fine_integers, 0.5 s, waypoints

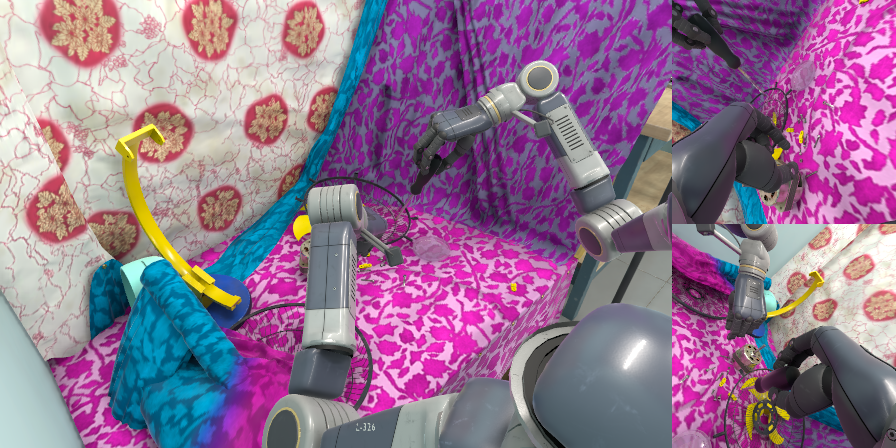R 549 -211 234, 32 27 -91, 33 87 37, 20, tips 16 28 124, 24 63 125, 6 64 125, -10 43 56, -21 38 54. L 554 -27 111, 31 0 -95, -15 99 -5, 8, tips 15 -31 124, 16 -63 126, 6 -44 74, -10 -40 66, -22 -39 60. Camera 73 441 675, 61 -52 -59, -66 -75 -2
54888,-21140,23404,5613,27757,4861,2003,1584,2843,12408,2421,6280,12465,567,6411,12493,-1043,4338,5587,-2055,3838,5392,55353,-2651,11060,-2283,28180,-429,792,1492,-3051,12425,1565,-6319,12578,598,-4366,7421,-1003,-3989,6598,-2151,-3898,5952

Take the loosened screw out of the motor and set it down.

done
